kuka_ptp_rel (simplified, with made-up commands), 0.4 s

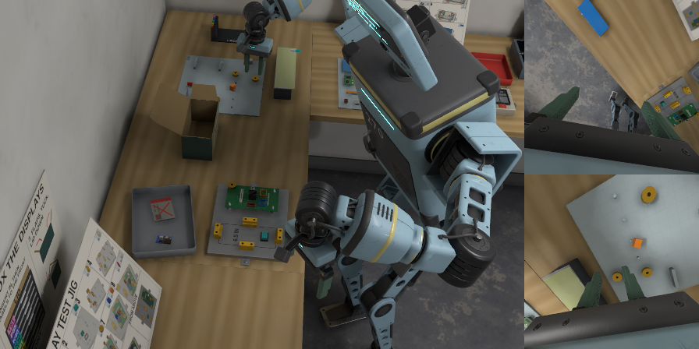R joints 82 114 -85 112 -87 66 -54, 236 -608 87, 0 1 -100, 78 -62 0, 36. L joints 128 55 -88 89 100 -105 45, 512 361 307, 0 0 -100, 17 -98 0, 110. Torso joints 449. Base. Camera 958 1077 1430, -30 -64 -71, -93 38 5

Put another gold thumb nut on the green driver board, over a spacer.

R: PTP_REL {A1 -1.29, A2 -1.31, A3 -6.46, A4 -6.69, A5 1.36, A6 -7.34, A7 -17.06}
